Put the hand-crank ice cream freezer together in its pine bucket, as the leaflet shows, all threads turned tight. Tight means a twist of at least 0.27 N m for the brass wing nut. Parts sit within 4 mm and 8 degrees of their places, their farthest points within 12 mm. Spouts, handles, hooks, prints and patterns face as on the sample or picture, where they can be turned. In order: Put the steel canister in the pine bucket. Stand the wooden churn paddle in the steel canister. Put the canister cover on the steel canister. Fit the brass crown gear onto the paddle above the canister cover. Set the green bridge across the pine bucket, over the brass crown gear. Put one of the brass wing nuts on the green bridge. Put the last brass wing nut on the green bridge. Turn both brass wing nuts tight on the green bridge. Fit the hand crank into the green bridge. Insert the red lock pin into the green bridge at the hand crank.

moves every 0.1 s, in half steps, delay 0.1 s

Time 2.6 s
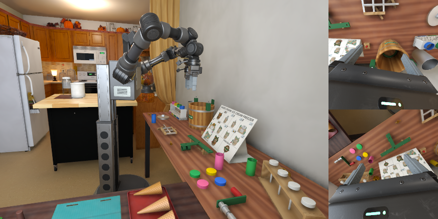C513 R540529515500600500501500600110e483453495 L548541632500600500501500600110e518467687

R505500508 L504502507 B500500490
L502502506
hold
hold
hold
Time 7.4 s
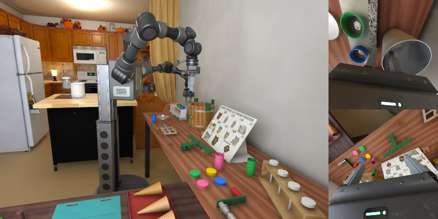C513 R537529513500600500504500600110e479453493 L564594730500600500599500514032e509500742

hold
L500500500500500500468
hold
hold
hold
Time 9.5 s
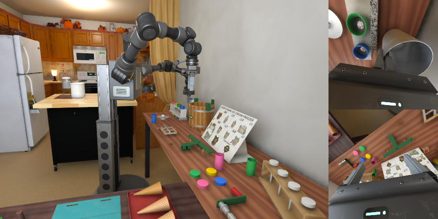C513 R537529513500600500504500600110e479453493 L564588730500600500599500514004e508497742

L500438486501506497500
L504408476501510497500
L503394472500512500500
L504386469499512498500e498432475
L505386471501512497500e494420468
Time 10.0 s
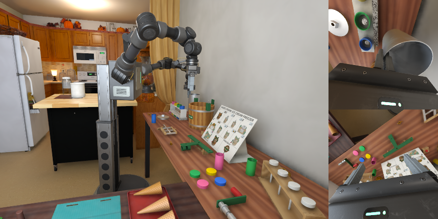C513 R537529513500600500504500600110e479453493 L565572726500600500600500508004e507488740

L505388471501512497500e491414460
L505386471501512497500e491416453
L504386469501514497500e493422448
L504388466501516497500e492420439
L507398452501520497500e496430431
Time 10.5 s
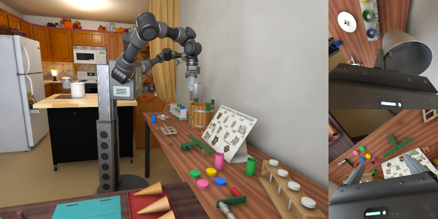C513 R538529513500600500504500600110e479453493 L566542718500600500600500496004e505467729

L510410439501526497500e500436422
L513440425502534499500e501452421
L515464416501538497500e509468430
L515484412501538497500e514484441
L516494414501538497500e515492445
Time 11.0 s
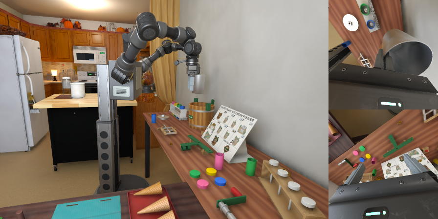C513 R537529513500600500504500600110e479453492 L569524701500600500595500470004e505453709

L514506415499538498500
L513516413499538498500
L514536415499538498500
L512554423500534500500
L510556441500526500500
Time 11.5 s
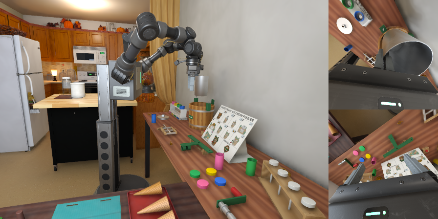C513 R538529513500600500504500600110e479453493 L573527678501600501579500439004e510454696

L507542462499518498500
L503524479499510498500
L500510493499504498500
L499500498
hold
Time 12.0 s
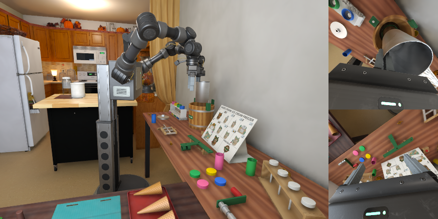C513 R538529513500600500504500600110e479453492 L575537668501600501569500427004e515459692

L500496500497500499500
hold
hold
hold
hold
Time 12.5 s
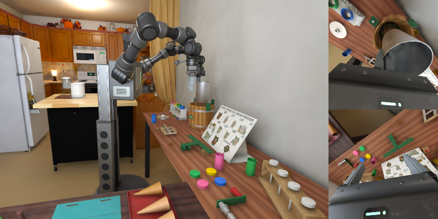C513 R538529513500600500504500600110e479453492 L575537668501600500569500427004e515459692

hold
L499496498
L497496499
hold
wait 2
L499524498
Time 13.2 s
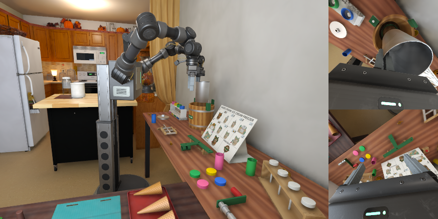C513 R538529513500600500504500600110e479453492 L575537668501600500569500427004e515459693

L501554497e524540523
L502584499
L503600501498500501500
L500608500
L498608501e531578523
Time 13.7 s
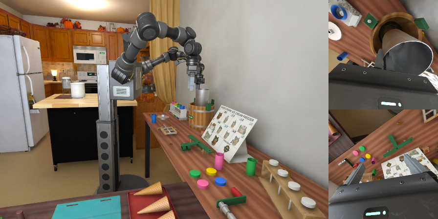C513 R538529513500600500504500600110e478453492 L575557668500600500569500427004e520469697

L497602499
L497594499
L499576498
L499558498
L500538500e510542508
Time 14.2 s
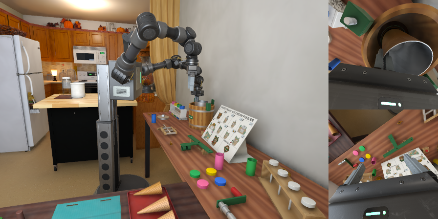C513 R538529513500600500504500600110e478453492 L575582668500600500569500427004e527487700

L498530501e509538506
L498528501e505524504
L497526499
L499514498
hold
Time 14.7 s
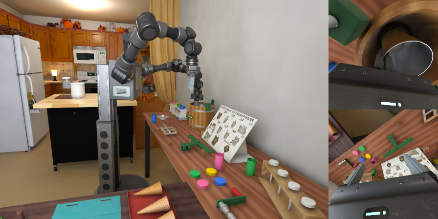C513 R538529513500600500504500600110e479453492 L575590668500600500569500427004e529495701

hold
hold
L500504500500500500528
hold
hold
hold
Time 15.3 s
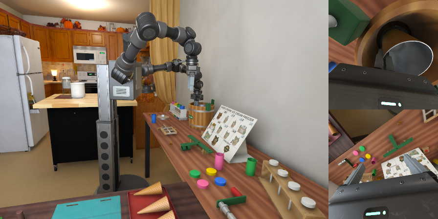C513 R537529513500600500504500600110e479453492 L575590668500600500569500427013e529496701

L500500500
hold
L498494501
L498470501
L500444500500502500504
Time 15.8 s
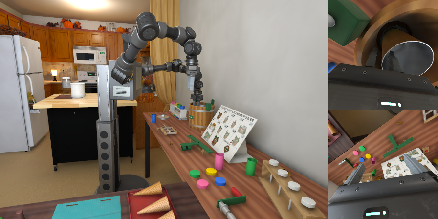C513 R537529513500600500504500600110e479453492 L575590668500600500569500427032e529495701

L496422498499504498500
L487420494497510499500
L472442490494522499500
L460470485492532498500
L456490483491536497500
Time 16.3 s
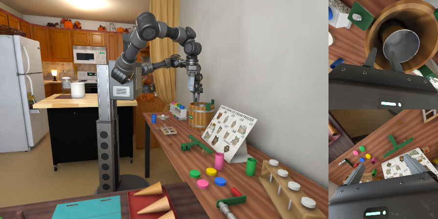C513 R537529513500600500504500600110e479453492 L572573667501600498562497422036e525484705

L455490481490538495500
L455492481490538495500
L455494481490538495500e481486536
L455494481488538493500
L454496480490538492500
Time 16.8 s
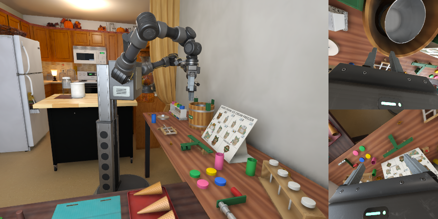C513 R537529513500600500504500600110e479453492 L560571662504599488532488406036e520481715

L455498481490536492500
L455500481492536491500
L454506484491536489500
L453514483491538489500
L455524481491538489500
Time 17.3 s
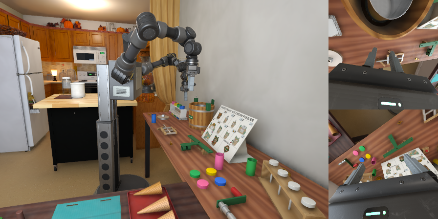C513 R537529513500600500504500600110e479453492 L548571657507597478497478402036e516481723

L455534481492536488500
L454542480491536487500
L455546481491536487500
L453548483491536487500e503538512
L453548483493534485500
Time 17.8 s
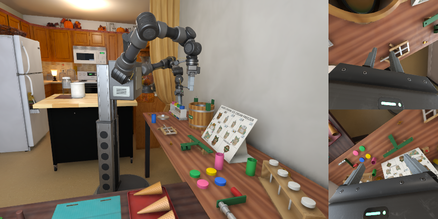C513 R537529513500600500504500600110e479453492 L536580652509595469462474411036e516489728

L453548483492536484500
L455548481493536481500
L455548481493534481500
L453548483494534483500
L453548483494534483500
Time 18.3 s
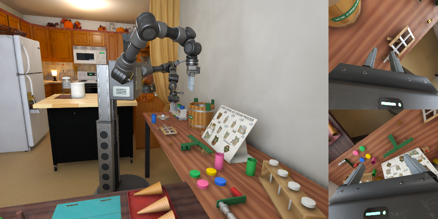C513 R537529513500600500504500600110e478453492 L524593647512591459433477430036e517501731

L455546481493534481500
L455546481493534478500
L453546483493532478500e489570509
L453548483493532478500
L457544485494530480500
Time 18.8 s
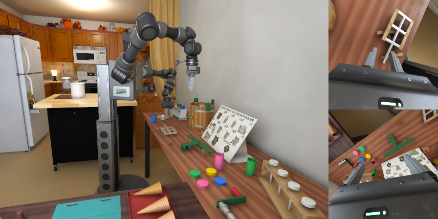C513 R537529513500600500504500600110e479453492 L512606642514586451411488455036e516519733

L466534488496524483500
L475524490497518488500
L487514494497510492500
L493508497
hold
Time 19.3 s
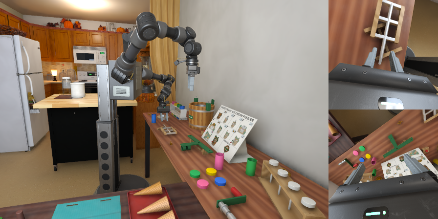C513 R537529513500600500504500600110e479453492 L504614639515582445404500474036e511534736

L499500498
hold
hold
hold
L504518488499502498500
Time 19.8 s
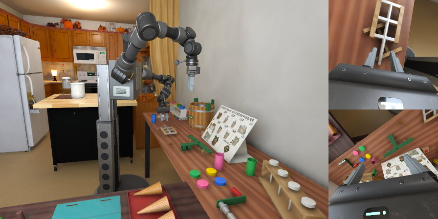C513 R537529513500600500504500600110e479453492 L504614639515582445404500474036e512534736

L507538474
L510548467
L510546467
L507536474
L503526482
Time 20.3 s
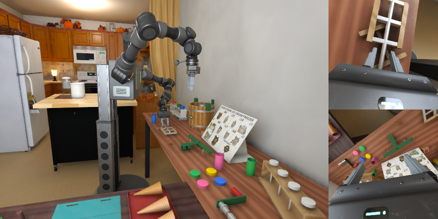C513 R538529513500600500504500600110e479453492 L506624632515582444403500475036e513543730

L502512492e506506487
L501504497
hold
L500500500500500500464
hold
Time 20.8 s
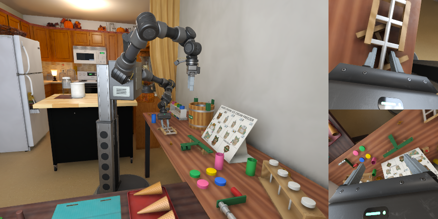C513 R537529513500600500504500600110e479453492 L506626630515582444403500475032e514545727

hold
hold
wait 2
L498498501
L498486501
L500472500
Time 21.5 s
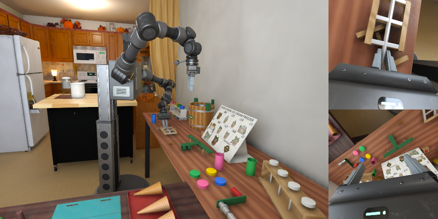C513 R537529513500600500504500600110e479453492 L506626630515582444403500474012e514545727

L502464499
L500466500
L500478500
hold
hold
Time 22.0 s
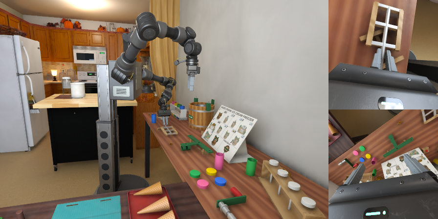C513 R537529513500600500504500600110e479453492 L506619630515582444403501474013e516540727

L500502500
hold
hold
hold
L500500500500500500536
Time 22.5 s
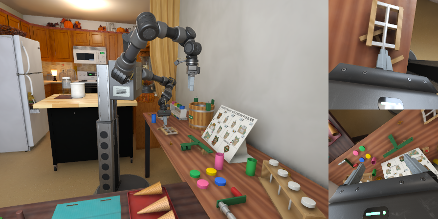C513 R537529513500600500504500600110e479453492 L506619630515582444403500475000e515540727

hold
hold
hold
hold
hold
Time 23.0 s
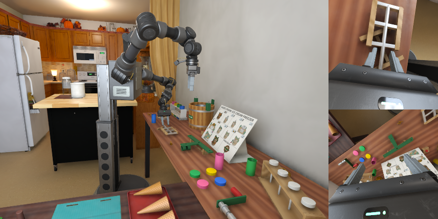C513 R537529513500600500504500600110e479453492 L506619630515582444403500475036e515540727

L500502500
L501514497500494500500
L501528497501488502500
L499534498501490502500
L500528500
L500518500
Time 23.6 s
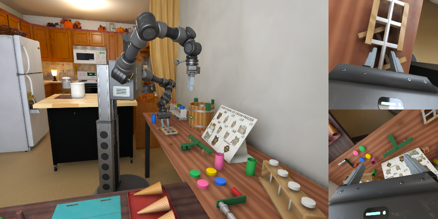C513 R537529513500600500504500600110e479453492 L506625630518582446405500469036e514544726

hold
hold
L500498500500500500464
hold
hold
L500500500
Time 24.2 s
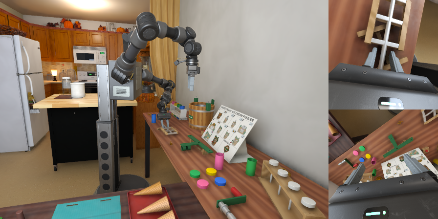C513 R537529513500600500504500600110e479453492 L506626630518582446405500469036e513546726

hold
hold
hold
hold
L500498500
L500486500
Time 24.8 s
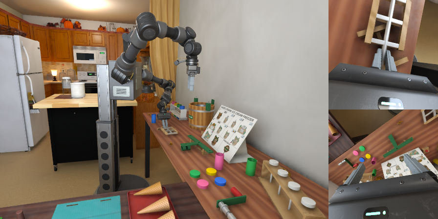C513 R537529513500600500504500600110e479453492 L506626630518582446405500469012e513546726

L500472500
L499464498
L499466498
L500478500
hold
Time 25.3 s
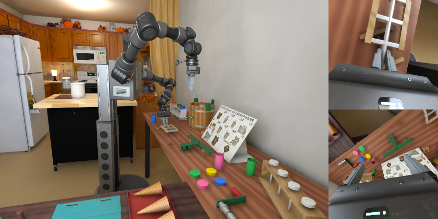C513 R537529513500600500504500600110e479453492 L506620630517582446405500469012e516541726

hold
hold
hold
L511482502503504491500
L526462507508510483500
L541442512513514475500e532424479
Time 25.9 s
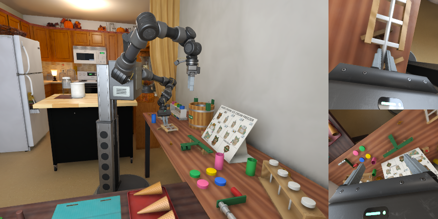C513 R537529513500600500504500600110e479453492 L507618630519583447405502470012e517539725

L547434515516516473500
L549430516518518472500
L551428517519520471500
L551428517522520472500
L551426517523518473500
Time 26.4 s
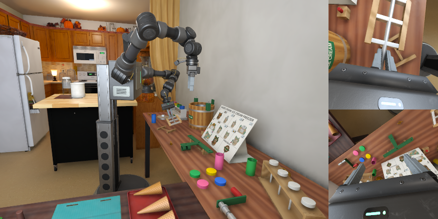C513 R538529513500600500504500600110e479453492 L519602634531584455405528487012e524517719

L551428517523518473500e504392462
L551428517523520473500e496398467
L550428518524520475500e489406472
L550428518525518477500e485418481
L550426518525518477500e480424484
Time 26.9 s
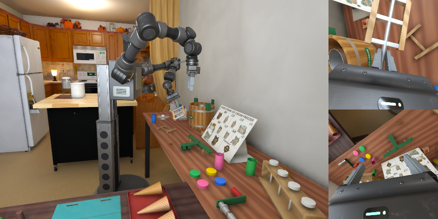C513 R538529513500600500504500600110e479453493 L533583639544584468414550513012e525489709

L551426517526518478500e477426486
L551426517528518480500
L549426516528518480500
L550426518529518479500
L550428518530518481500
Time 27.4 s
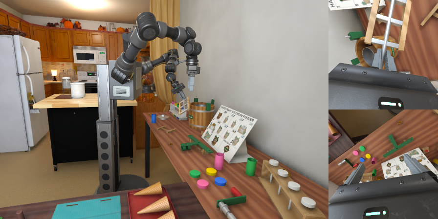C513 R538529513500600500504500600110e479453492 L546564644555581480429558540012e519471706

L550428518530516483500
L550426518530516483500e470452491
L550426518532516484500
L550430518534516486500
L549438516534516486500
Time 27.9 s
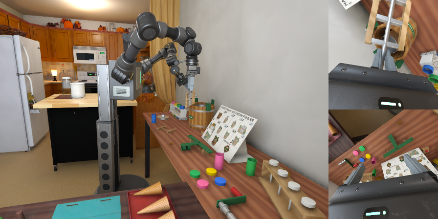C513 R538529513500600500504500600110e479453492 L559545649565575494447552567012e512458703

L550448518532514487500
L550462518535514487500
L550476518536514489500
L548492519536514489500
L547504517535512492500e512508464
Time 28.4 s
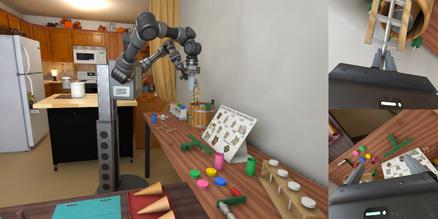C513 R537529513500600500504500600110e479453492 L574533654574567509463529588012e510454697

L547512517535512492500e516512459
L546512516533512493500
L535510513527508494500
L524508511519506497500
L513504506512504497500
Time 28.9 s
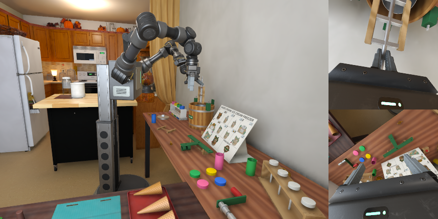C513 R538529513500600500504500600110e479453492 L584535658579559519473506596012e514457690

L506500501
L500500500502500499500
hold
hold
hold
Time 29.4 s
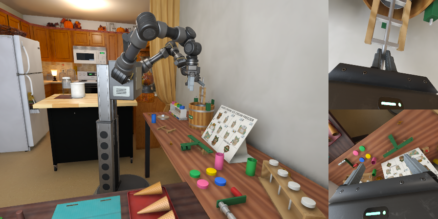C513 R537529513500600500504500600110e479453492 L586536658580557521474500597012e515458688

hold
L498514501501500502500
L498528501
L501532502
L500530500
L498542501
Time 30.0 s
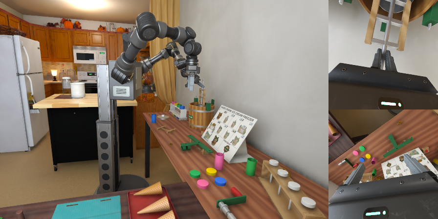C513 R537529513500600500504500600110e479453492 L586541659579557521474499597012e517461687

L497554499
L497568499
L500574500
L500576500
L500578500
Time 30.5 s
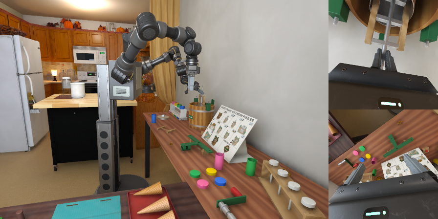C513 R537529513500600500504500600110e479453492 L586556659579557521474500597012e523471684

L498576501
L498576501e524572501
L498570501e521570503
L498562501
L497548499
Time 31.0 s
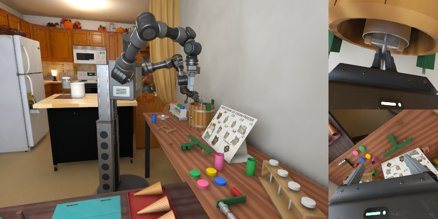C513 R538529513500600500504500600110e478453492 L587578659579557521474499597012e530491682

L497534499
L498516501
hold
L498502501
hold
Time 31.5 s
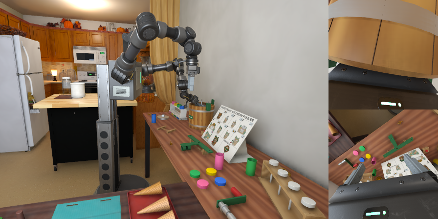C513 R537529513500600500504500600110e479453492 L586584659580557521474500597012e531494681

L500502500501498502524
hold
hold
hold
L497498499
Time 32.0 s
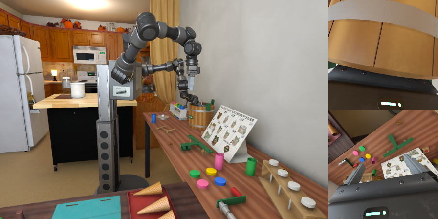C513 R537529513500600500504500600110e479453492 L586584659579557522474499596036e531495681

L483488496
L469476492
L457468489
L454466487
L458470487500500500500e489464464
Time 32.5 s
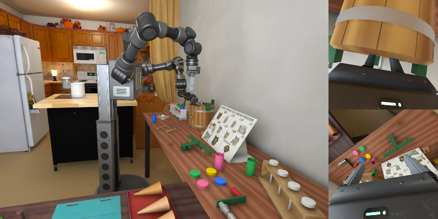C513 R537529513500600500504500600110e479453492 L579579657579557522474499596036e530490677

L465476489e487460461
L481484496e489472472
L493494500e495488489
Le500498496
hold
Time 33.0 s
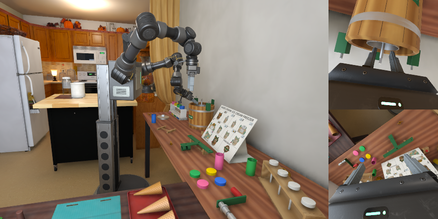C513 R537529513500600500504500600110e479453493 L573575655579557522474499597036e528484671

L498500504498500501514
L484492515493496504500
L466484532485492510500
L448480548478486514500
L438482559476482518500
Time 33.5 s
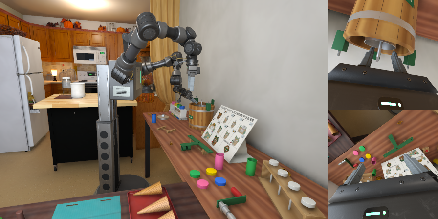C513 R538530512500600500504500600110e479453492 L570573658576561521471503596050e527481676

L432488565472480520500
L432500565472480520500
L431514563475478521500
L431526563476476522500e475500594
L431538563476476522500
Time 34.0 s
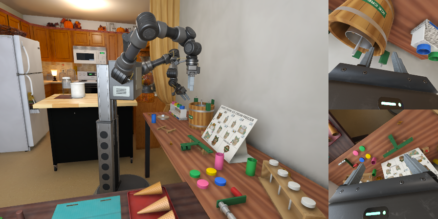C513 R537529513500600500504500600110e479453492 L553572674562577517453519586050e522474702

L430544562478476521500
L430552564479476523500e468558613
L431554563481474522500e461564618
L430556564481474522500e449562613
L430554562484474522500e440570610
